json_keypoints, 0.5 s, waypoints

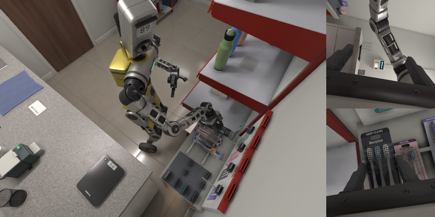R 583 -120 803, 59 -27 -76, -42 -91 -1, 62. L 224 12 989, 9 -99 13, -1 12 99, 110. Base. Camera 346 -629 1843, -15 49 -86, 97 22 -5
{"right": {"points": [511.7, -88.3, 894.3, 599.9, -83.5, 803.5, 565.7, -157.5, 802.9]}, "left": {"points": [213.4, 130.2, 974.0, 223.1, 19.7, 1053.5, 224.5, 3.5, 924.5]}, "base": [0.0, 0.0, 0.000]}

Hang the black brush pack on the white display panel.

{"right": {"points": [390.6, -166.1, 945.2, 512.2, -178.9, 913.1, 478.5, -250.9, 912.7]}, "left": {"points": [213.0, 130.1, 974.1, 222.7, 19.5, 1053.6, 224.2, 3.4, 924.6]}}
